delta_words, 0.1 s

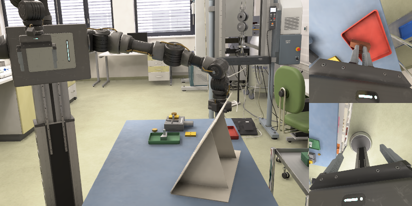R -454 149 1216, 0 100 0, -91 0 -42, 110. L 305 511 1503, 0 100 0, 65 0 -76, 11. Base. Camera 562, -1 25 97, 100 4 0

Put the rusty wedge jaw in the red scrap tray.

R left 1 L down 3 tipaway 0 close 11 B500500500
